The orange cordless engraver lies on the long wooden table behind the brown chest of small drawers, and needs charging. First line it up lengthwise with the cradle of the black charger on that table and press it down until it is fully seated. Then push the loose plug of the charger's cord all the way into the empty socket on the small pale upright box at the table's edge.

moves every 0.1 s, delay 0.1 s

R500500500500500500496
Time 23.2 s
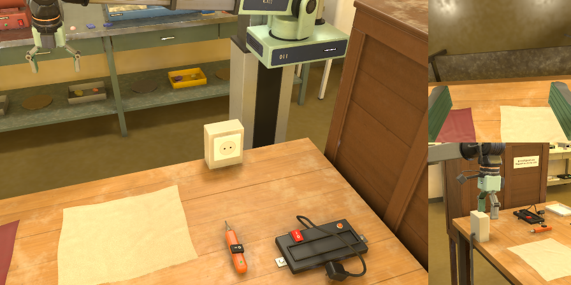C537 R390614485489599507597509524096e416563496

R507503495498503499500
R519507486495507499491
R534512476492512498500
R545516467490516497494
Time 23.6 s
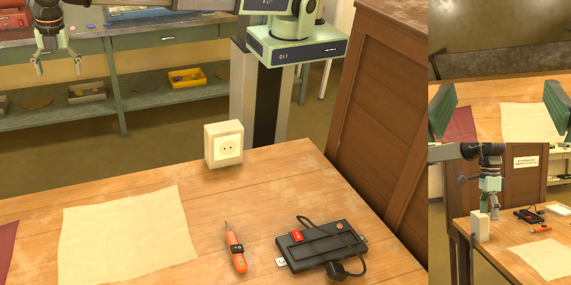C537 R395616482490599503598509517087e420564495

R552519462488519496500
R555520460487521495495
R557521460487521494500
R557520459487521494494
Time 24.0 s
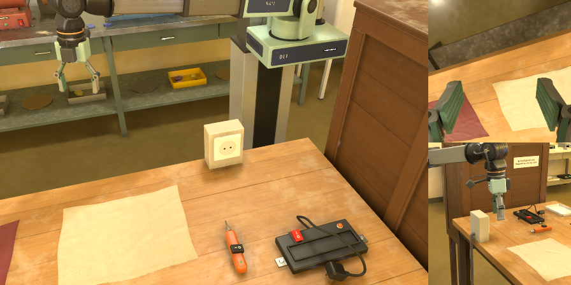C537 R413623469495599491600505493075e434570490

R557520459487520493500
R556520459487520492495
R556520459488520491500
R556521459488520490497
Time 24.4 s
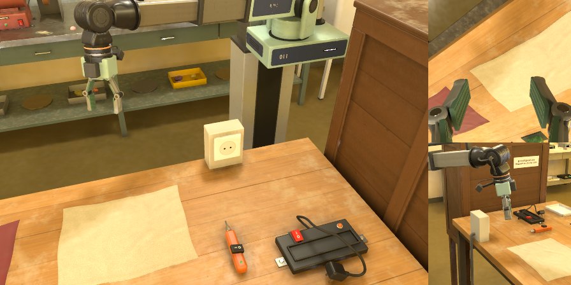C537 R432629455499597478595494470063e449578486

R552519462489519491500
R546516467490517492500
R533511477493520491500
R519506487496527489500
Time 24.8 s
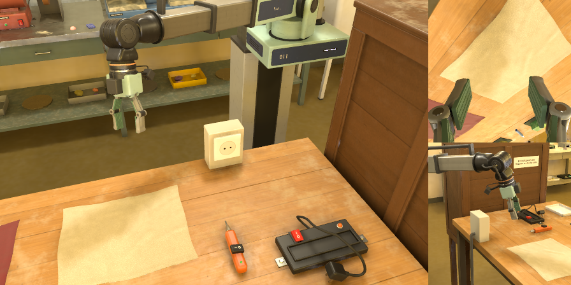C537 R448635444503594467585480452060e462584482

R507502495499538485500
R502501499501547482500
R500500500502553480500
R500500500502556479500
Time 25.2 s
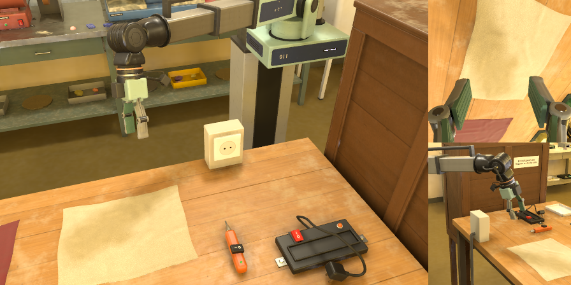C537 R449636443503594465548468418060e463585482

R500500500502558478500
R500500500502558478500
R500500500502555480500
R500500500502549482500
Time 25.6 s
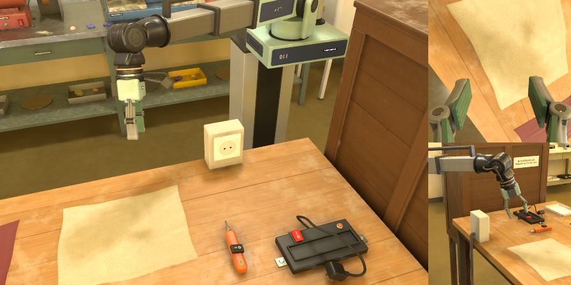C537 R449636443504594465480467408060e463585481

R505502497500538485500
R512504491498525489500
R525509482496517491500
R537513473494514491500
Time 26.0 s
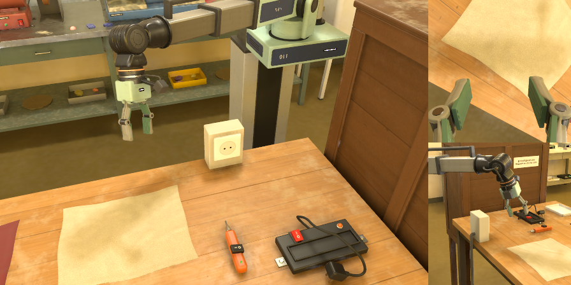C537 R453637440504593463444471422060e466587481

R546516467492515489500
R549518465491516489500
R550518464491516488500
R550518464491516487500
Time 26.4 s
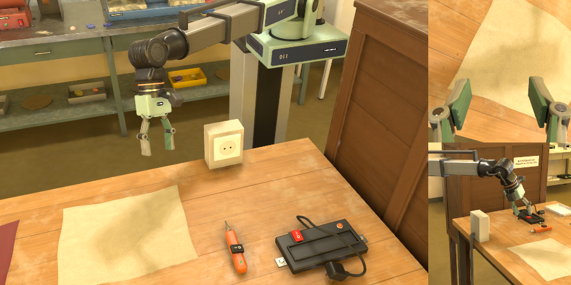C537 R468643429508588453428473437060e478594476

R550518464491516486500
R551517464491516486500
R551517464491515486500
R551518464492515485500
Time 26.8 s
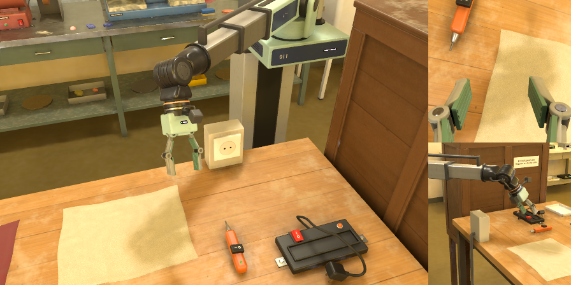C537 R485649417512581443414481454060e491603471

R551518463492514484500
R551518464492514484500
R545522467493512485500
R538528473494510488500
